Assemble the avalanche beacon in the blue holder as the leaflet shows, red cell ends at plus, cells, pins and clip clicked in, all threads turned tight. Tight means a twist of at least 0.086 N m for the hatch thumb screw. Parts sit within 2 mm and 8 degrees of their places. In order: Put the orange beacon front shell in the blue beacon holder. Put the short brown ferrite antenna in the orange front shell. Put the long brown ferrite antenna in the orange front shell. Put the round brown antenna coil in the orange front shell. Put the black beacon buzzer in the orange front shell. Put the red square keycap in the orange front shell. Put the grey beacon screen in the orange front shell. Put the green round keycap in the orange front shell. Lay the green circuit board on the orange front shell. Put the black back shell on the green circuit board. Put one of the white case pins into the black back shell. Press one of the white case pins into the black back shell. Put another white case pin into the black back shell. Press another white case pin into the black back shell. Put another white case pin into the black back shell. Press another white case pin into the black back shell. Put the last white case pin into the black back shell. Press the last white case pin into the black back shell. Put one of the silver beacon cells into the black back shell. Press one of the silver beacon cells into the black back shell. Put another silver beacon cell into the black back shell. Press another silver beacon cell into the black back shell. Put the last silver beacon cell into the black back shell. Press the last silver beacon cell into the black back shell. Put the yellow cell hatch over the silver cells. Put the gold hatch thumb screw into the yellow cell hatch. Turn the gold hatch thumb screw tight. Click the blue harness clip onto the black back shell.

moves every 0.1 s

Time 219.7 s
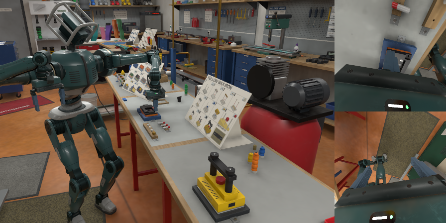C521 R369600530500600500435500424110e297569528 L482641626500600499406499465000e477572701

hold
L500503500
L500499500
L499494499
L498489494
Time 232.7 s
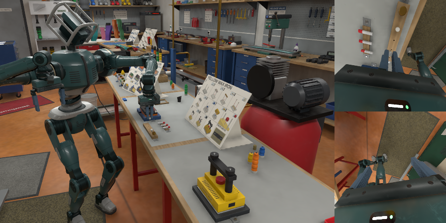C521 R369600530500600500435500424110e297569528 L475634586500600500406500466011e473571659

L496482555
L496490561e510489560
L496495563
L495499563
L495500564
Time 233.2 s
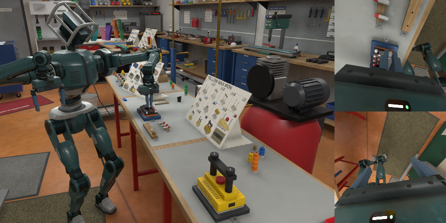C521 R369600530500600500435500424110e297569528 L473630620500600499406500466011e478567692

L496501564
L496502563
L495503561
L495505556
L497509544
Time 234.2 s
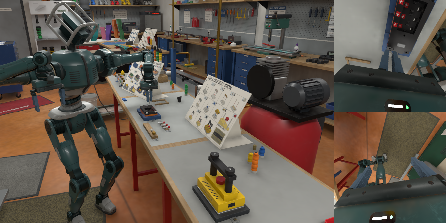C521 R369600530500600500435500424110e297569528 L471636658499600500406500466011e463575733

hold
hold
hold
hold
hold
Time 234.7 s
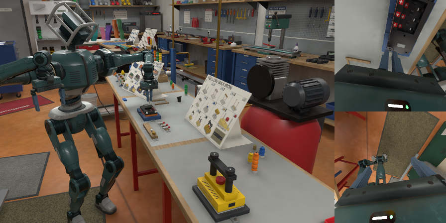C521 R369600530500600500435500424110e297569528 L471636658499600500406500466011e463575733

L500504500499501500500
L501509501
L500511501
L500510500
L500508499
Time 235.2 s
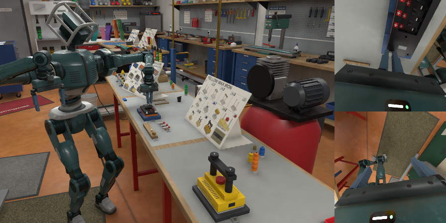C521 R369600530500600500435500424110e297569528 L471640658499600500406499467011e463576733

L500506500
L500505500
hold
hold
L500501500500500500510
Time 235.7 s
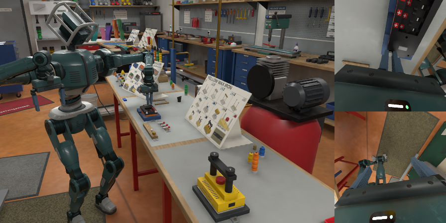C521 R369600530500600500435500424110e297569528 L471641658500600499406499467011e463576733

L500501500500500500505
hold
hold
hold
hold
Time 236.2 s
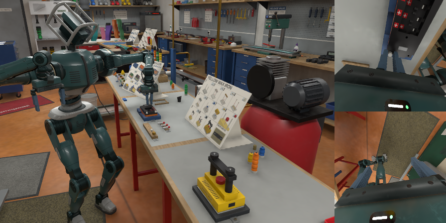C521 R369600530500600500435500424110e297569528 L471642658500600500406499467016e463576733

L500496500
L500492500
L500493500
L500497500
hold
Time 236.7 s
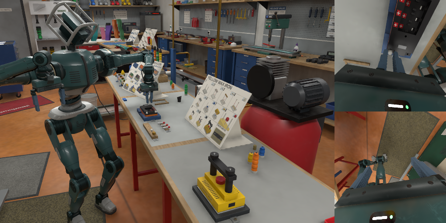C521 R369600530500600500435500424110e297569528 L471639658500600500406499467016e463576733

hold
L500500500500500500485
hold
hold
hold
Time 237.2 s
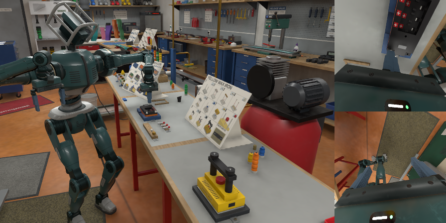C521 R369600530500600500435500424110e297569528 L471639658500600500406499467000e463576733

L500501500
L500503500
L500505500
L500507500
L500509500
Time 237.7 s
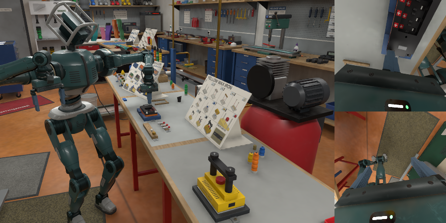C521 R369600530500600500435500424110e297569528 L471641658500600499406500467000e463576733

L500510500
L500509500
hold
hold
L500503500
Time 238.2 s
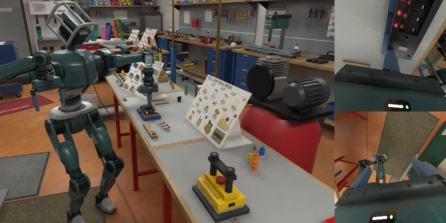C521 R369600530500600500435500424110e297569528 L471642658500600500406500467000e463576733

L500498500
L500491499
L500484495
L502488476e515490476
L505495454500500500526e527485454
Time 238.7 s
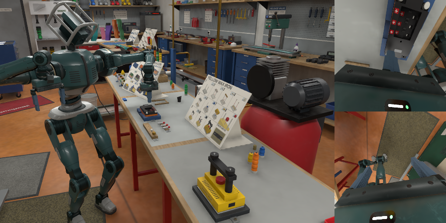C521 R369599530500600500435500424110e297569528 L471637651500600500406499467000e466574729

L507499441e529485441
L506500438
L506500437
L507500436
L507501435
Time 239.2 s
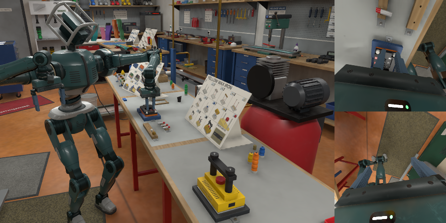C521 R369600530500600500435500424110e297569528 L475636616499600500406499467026e478569694

L506501436
L506500436
L507500435500500499500
L507502437
L506504440
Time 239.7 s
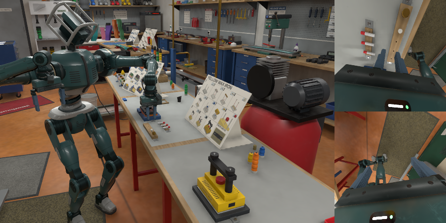C521 R369600530500600500435500424110e297569528 L478637581499600501406500467026e473572658

L505510454
L504514469
L503512486
L502508496
hold
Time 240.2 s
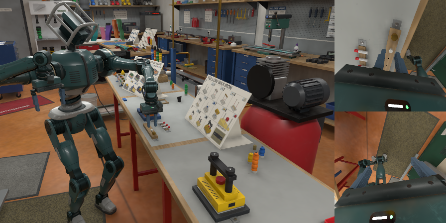C521 R369600530500600500435500424110e297569528 L479642569500600500406500467026e465577643

L500501500500499500500
hold
hold
hold
L500502501
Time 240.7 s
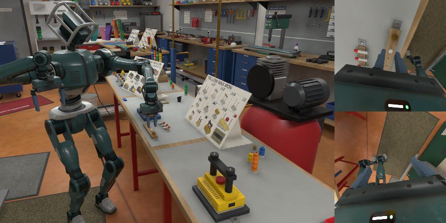C521 R369600530500600500435500424110e297569528 L479642569500600500406500466026e465577643

L499505501
L498509500
L498511500
L499510500
L500506500
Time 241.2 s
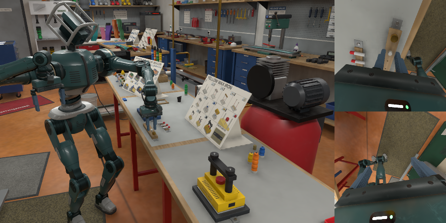C521 R369600530500600500435500424110e297569528 L478647570500600500406500466026e465580643

L500503500
hold
hold
L500500500500500500474
hold
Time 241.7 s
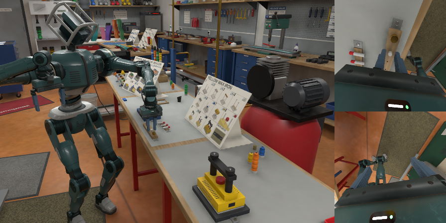C521 R369600530500600500435500424110e297569528 L478647570500600500406500466020e465580643

hold
hold
hold
hold
hold
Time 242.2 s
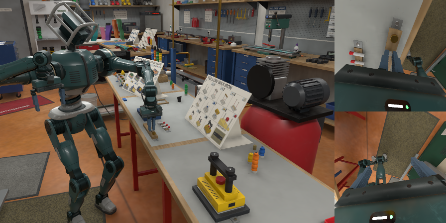C521 R369600530500600500435500424110e297569528 L478647570500600500406500466011e465580643

hold
L500493500
L500484502
L498473511
L495467522
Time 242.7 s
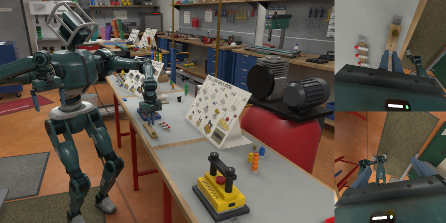C521 R369600530500600500435500424110e297569528 L478638573500600500406500466011e467576646

L491471536e519476540
L488480548500501500500e520479550
L487489555
L486495557
L485497558
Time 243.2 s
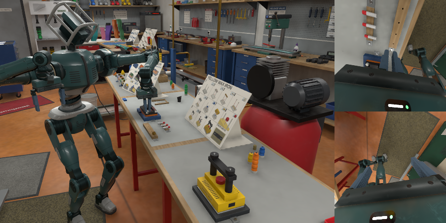C521 R369600530500600500435500424110e297569528 L471630600501600499406501467011e476567672

L485499559
L486500558
L486501557
L486501556
L486502557e488505556
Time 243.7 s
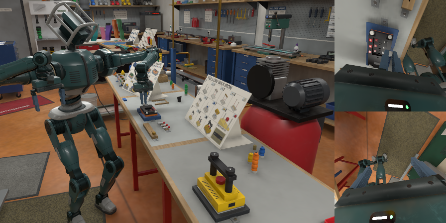C521 R369600530500600500435500424110e297569528 L463630632501600499406500467011e476568703

L486503555e483505554
L487505551
L490509540
L493511527
L496510514
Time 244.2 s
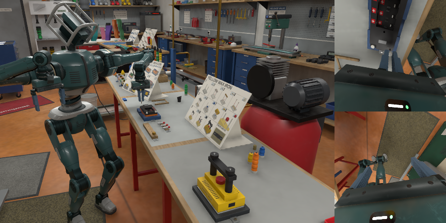C521 R369600530500600500435500424110e298569528 L458635653500600500406500467011e467573727

L499507505
hold
hold
hold
hold
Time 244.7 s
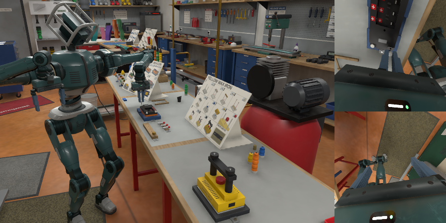C521 R369600530500600500435500424110e298569528 L458636654500600500406500467011e466574728

hold
hold
hold
L500505500499501502500
L499510500499501503500
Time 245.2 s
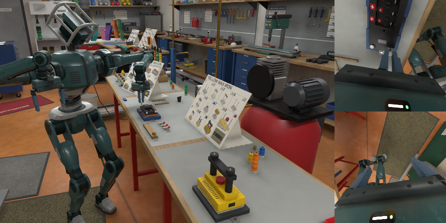C521 R369600530500600500435500424110e298569528 L458637654498600500405498468011e466574729

L499512500499500502500
L500510500
L500507500
L500506500
L500505500
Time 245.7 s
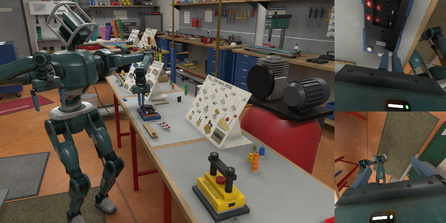C521 R369600530500600500435500424110e298569528 L458642654497600499406497467011e466575729

hold
hold
L500501500500500500510
L500501500500500500505
hold
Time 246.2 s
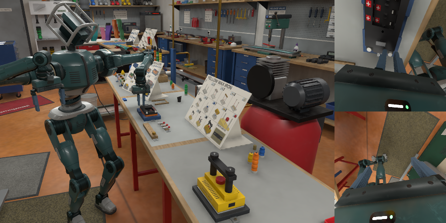C521 R369600530500600500435500424110e298569528 L458642654498600499405497467016e466575729

hold
hold
hold
hold
L500496500
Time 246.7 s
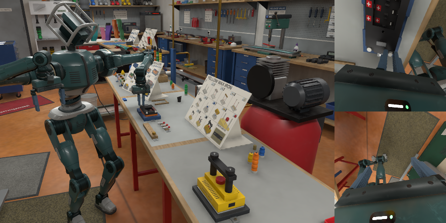C521 R369600530500600500435500424110e298569528 L458642654497600499406497467016e466575729

L499492500
L500493499
hold
hold
L500500500500500500485
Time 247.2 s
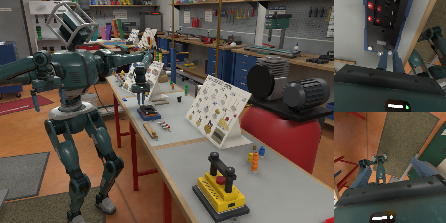C521 R369600530500600500435500424110e298569528 L458639654497600499406497467016e466575729

hold
hold
hold
hold
L500502500
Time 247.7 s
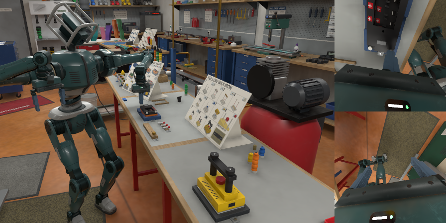C521 R369600530500600500435500424110e298569528 L458639654497600499405497467000e466575729

L500505500
L500507500
L500508500
L500509500
L500510501
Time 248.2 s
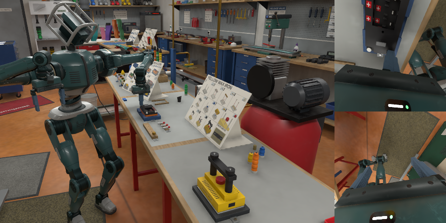C521 R369600530500600500435500424110e298569528 L458642654498600499405497467000e466575728

hold
hold
hold
L500503500
L500499500
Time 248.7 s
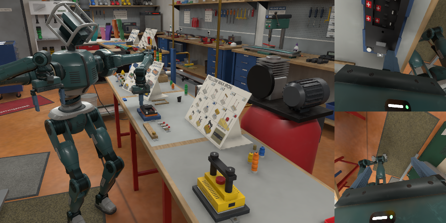C521 R369600530500600500435500424110e298569528 L458642654498600499406497467000e466575728

L500492500
L501487498
L510488485e508490485
L521492469500500500540
L528496458501501500540
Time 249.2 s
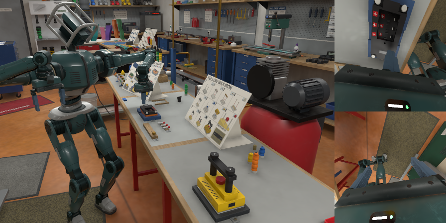C521 R369600530500600500435500424110e298570528 L464636644497600499405497468000e470572722

L530500454501501499540
L531501453500501499540
L532501451499501499540
L532501451500501499540
L531501453500500499540
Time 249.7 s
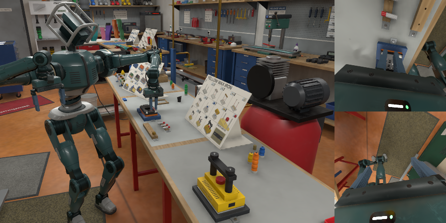C521 R369600530500600500435500424110e298570528 L481636618498600500405498469022e477570695

L530506455500500498540e502502452
L527512459e499504456
L519518472499501499500
L510522486
L505517495
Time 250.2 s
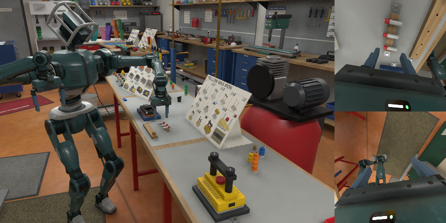C521 R369600530500600500435500424110e297569528 L491644602499600500405499470058e477574675

L502509498
L501504500
hold
hold
hold
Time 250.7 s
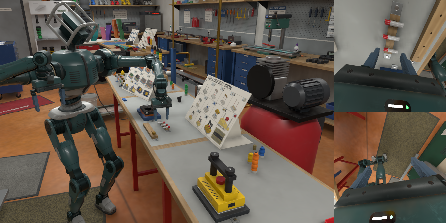C521 R369600530500600500435500424110e297569528 L491646602500600499405500470058e477575674

hold
L499502500
L499504500
L499507500501501500500
L499509499
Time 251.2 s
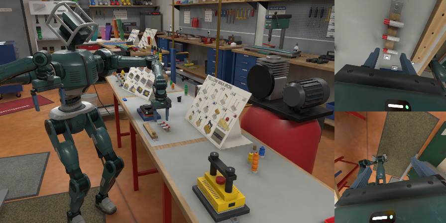C521 R369600530500600500435500424110e297569528 L491648602500600500404500471058e477576674

L500508499
L500506500
hold
hold
L500500500499500500460
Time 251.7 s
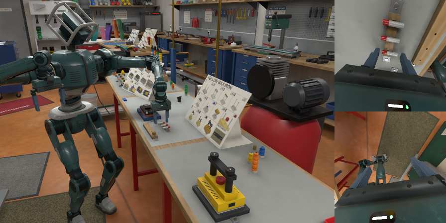C521 R369600530500600500435500424110e297569528 L491650601500600500404500471058e477577673

L500500500500500500460
L500500500500500500460
L500500500500500500460
L500500500500500500490
L500500500500500500490
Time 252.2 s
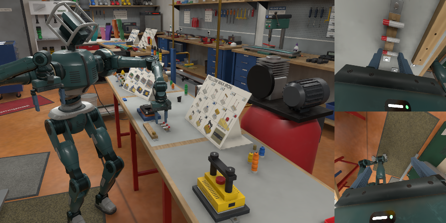C521 R369600530500600500435500424110e297569528 L491650602500600500404500471044e477577673

L500500500500500500490
hold
hold
hold
hold
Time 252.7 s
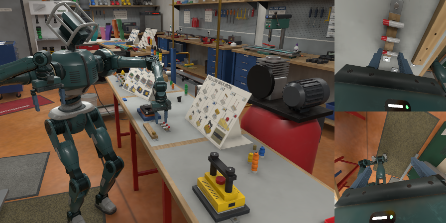C521 R369600530500600500435500424110e297569528 L491650602500600500404500471043e477577673

L500493500
L500485501
L497474506
L492466513
L485468527500499500500
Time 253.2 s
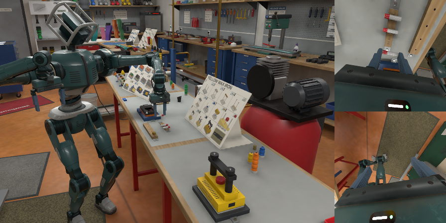C521 R369600530500600500435500424110e297569528 L488638606500600500404500471043e478572678

L479477539
L475488546500498500500
L473496548e495496547
L474501547501499501500e492498545
L475504544501499501500
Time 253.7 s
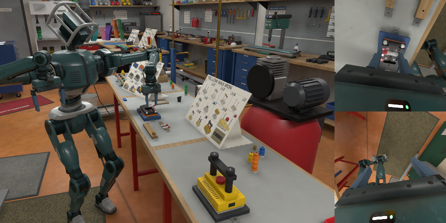C521 R369600530500600500435500424110e297569528 L475634631501600499405501468043e476568704

L480508534
L487510523500499501500
L494509512
L498507504
hold
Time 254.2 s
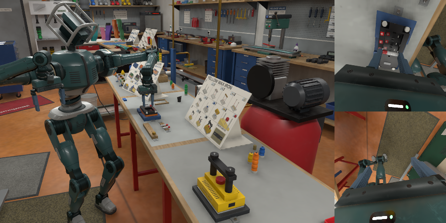C521 R369600530500600500435500424110e298569528 L470638640500600499406500467043e473571714

hold
hold
hold
hold
hold
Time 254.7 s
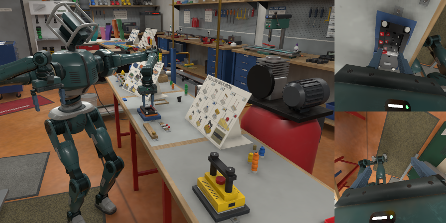C521 R369600530500600500435500424110e298569528 L470638640500600500406500467043e473571714

hold
L500503500
L499506500
L499507500
L500506500
